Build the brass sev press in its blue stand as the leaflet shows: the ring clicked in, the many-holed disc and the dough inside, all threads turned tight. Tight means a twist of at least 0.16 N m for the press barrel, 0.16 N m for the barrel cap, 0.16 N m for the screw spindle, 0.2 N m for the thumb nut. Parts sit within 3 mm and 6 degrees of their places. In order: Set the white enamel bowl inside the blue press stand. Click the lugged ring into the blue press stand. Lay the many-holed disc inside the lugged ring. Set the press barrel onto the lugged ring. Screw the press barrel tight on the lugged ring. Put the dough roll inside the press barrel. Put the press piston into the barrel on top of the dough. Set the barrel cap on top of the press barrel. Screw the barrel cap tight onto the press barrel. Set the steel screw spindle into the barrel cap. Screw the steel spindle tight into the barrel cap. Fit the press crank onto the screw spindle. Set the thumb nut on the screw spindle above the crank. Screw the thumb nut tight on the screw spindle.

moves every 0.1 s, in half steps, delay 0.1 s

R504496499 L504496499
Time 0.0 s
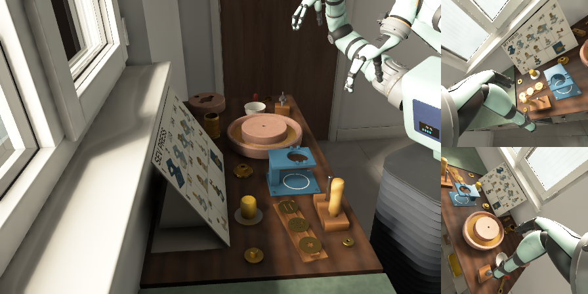C531 R572575568500600500410500457081t513490603i518589604m503590605e614594609 L581584455500600500590500543081t513510603i518411604m503410605e639559402

R506488500 L506488500e514480507
R510472502500500503500e505476503 L510470502500500503500e539446517
R511454504e507462505 L511454504e548426522
R510448502e501454504 L510450502e541426523
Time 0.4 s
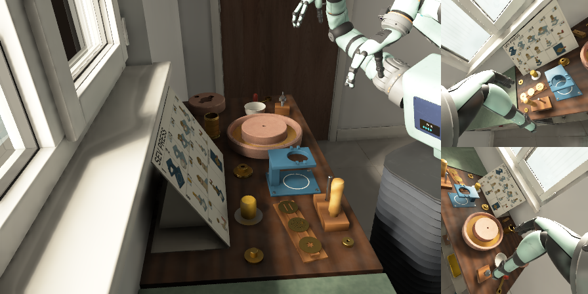C531 R573572569499600500410499457081t513490603i518589604m503590605e615592609 L582580455499600500590501544081t513510603i518411604m503410605e644553403

R503456497e497456503 L503458497e527436519
R495470494e494468502 L495474494e515452514
R492488494500500497500e487488498 L491494492502500499500e504476507
R495498497 Le498496504
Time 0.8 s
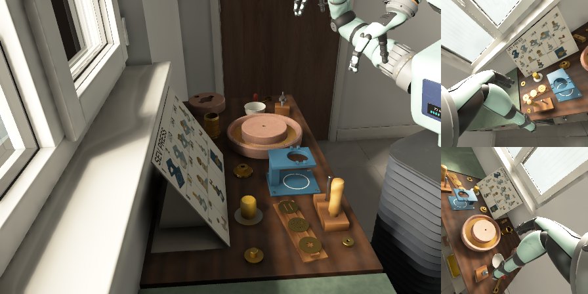C531 R573564569499600500410499457081t513490603i518589604m503590605e615583610 L582572455499600499590501543081t513510603i518411604m503410605e651539408

hold
L504494499500500500500
R507494499
hold
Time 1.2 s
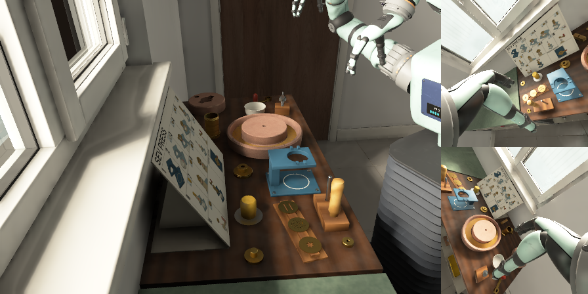C531 R572564568501600500410500457081t513490603i518589604m503590605e614583609 L581573454500600500590500544081t513510603i518411604m503410605e652538408

B501498493
L502498499 B502493479
B504487463
B505483450
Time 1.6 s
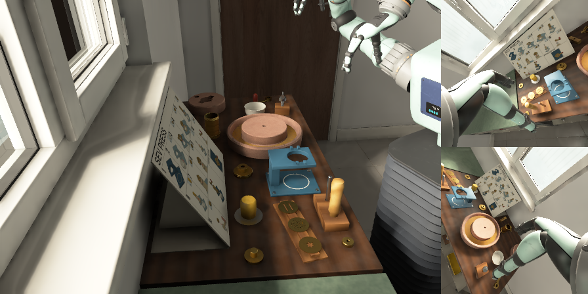C531 R574564574500600500408500460081t513490603i518589604m503590605e616583613 L579573460500600500592500540081t513510603i518411604m503410605e648538410

B506480440
B506477433
B506476430
B506477432
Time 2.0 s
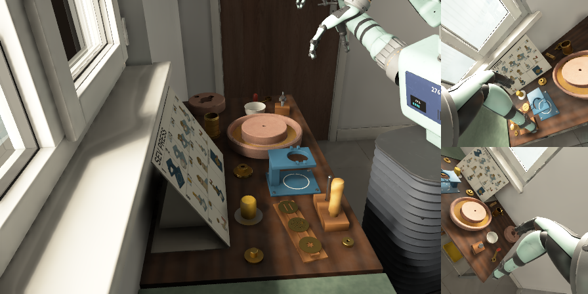C531 R584564603500600499402500478081t513490603i518589604m503590605e632583631 L567573490500600500598500522081t513510603i518411604m503410605e627538426

B506479438
B505482448
B504487461
B502492477
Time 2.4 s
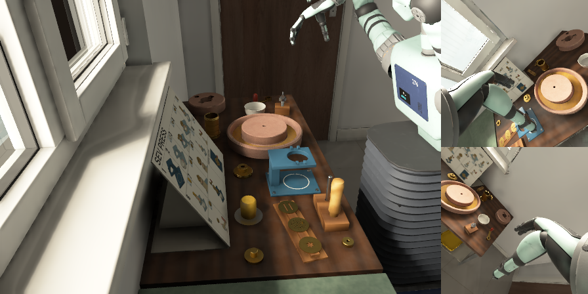C531 R598565627500600499400500496081t513490603i518589604m503590605e651583646 L561573519500600499600500504081t513510603i518411604m503410605e609538446

B501497491
hold
hold
hold
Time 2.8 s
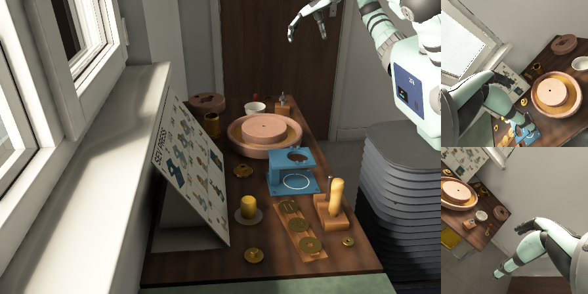C531 R601564629500600500400500499081t513490603i518589604m503590605e656583649 L561573522500600500600500501081t513510603i518411604m503410605e605538450

hold
hold
hold
hold
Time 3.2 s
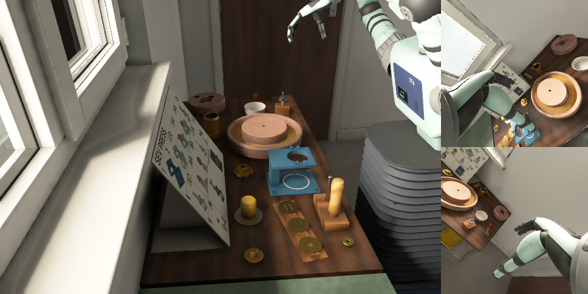C531 R601564630500600499400500498081t513490603i518589604m503590605e656583649 L561573523500600500600500502081t513510603i518411604m503410605e605538451

hold
hold
hold
L500498494500502497500
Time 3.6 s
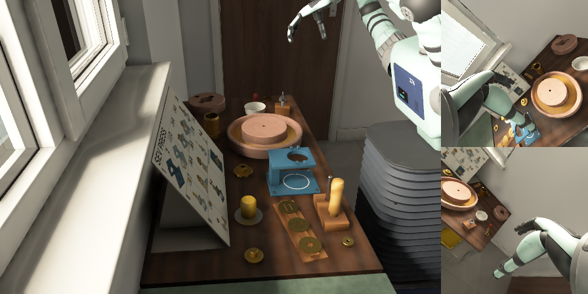C531 R601564630500600499400500498081t513490603i518589604m503590605e656583649 L561573522500600500600500502081t513510603i518411604m503410605e605538451

L494500487502508493500
L486504475502516487500e469530471
L477506459504524480500e459546459
L467510444507530478500e457560445
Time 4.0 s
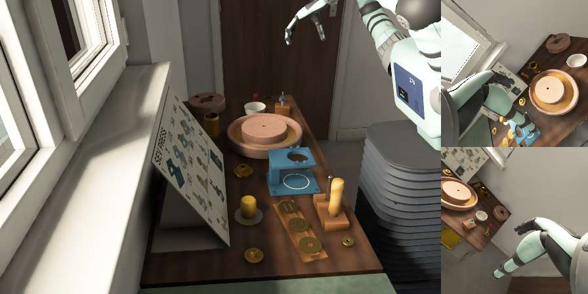C531 R601564630500600499400500498081t513490603i518589604m503590605e656583649 L559574519507600500599493493081t513510603i518411604m503410605e602541447

L458516425512536477500e457574432
L451520404514540480500e462588419
L446526380518540484500e470598414
L446536356519540489500e488600410
